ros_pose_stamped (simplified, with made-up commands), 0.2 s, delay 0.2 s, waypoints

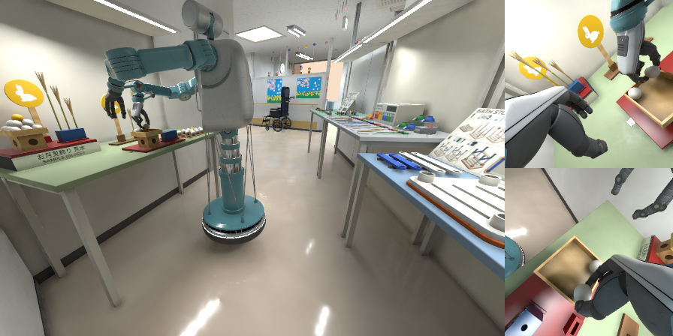R 525 -13 875, -14 -38 -91, 32 85 -41, 18, tips 15 24 124, 16 70 125, 6 45 63. L 535 187 952, 0 -1 -100, -94 35 0, 56, tips 15 -11 124, 21 -82 125, 4 -82 125. Base. Camera -155 1148 1036, 1 -93 -37, -100 -1 -1
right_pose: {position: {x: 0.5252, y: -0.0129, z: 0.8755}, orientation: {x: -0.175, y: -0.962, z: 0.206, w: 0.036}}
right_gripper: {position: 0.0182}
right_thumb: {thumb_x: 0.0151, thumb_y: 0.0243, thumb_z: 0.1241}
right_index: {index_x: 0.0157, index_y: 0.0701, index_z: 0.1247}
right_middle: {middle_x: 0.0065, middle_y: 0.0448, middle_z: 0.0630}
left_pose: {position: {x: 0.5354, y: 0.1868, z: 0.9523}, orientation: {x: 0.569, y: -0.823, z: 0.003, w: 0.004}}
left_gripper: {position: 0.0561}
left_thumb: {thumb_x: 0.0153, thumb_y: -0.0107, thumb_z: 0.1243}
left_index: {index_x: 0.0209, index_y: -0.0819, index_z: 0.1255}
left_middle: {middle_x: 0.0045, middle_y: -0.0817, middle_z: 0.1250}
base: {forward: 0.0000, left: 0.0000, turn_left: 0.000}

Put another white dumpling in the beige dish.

right_pose: {position: {x: 0.5252, y: -0.0132, z: 0.8653}, orientation: {x: -0.176, y: -0.962, z: 0.205, w: 0.036}}
right_gripper: {position: 0.0029}
right_thumb: {thumb_x: 0.0163, thumb_y: 0.0323, thumb_z: 0.1218}
right_index: {index_x: 0.0167, index_y: 0.0614, index_z: 0.1229}
right_middle: {middle_x: 0.0065, middle_y: 0.0448, middle_z: 0.0629}
left_pose: {position: {x: 0.5363, y: 0.1865, z: 0.9533}, orientation: {x: 0.569, y: -0.822, z: 0.001, w: 0.004}}
left_gripper: {position: 0.0565}
left_thumb: {thumb_x: 0.0154, thumb_y: -0.0102, thumb_z: 0.1242}
left_index: {index_x: 0.0209, index_y: -0.0817, index_z: 0.1255}
left_middle: {middle_x: 0.0045, middle_y: -0.0816, middle_z: 0.1249}
base: {forward: 0.0000, left: 0.0001, turn_left: 0.000}
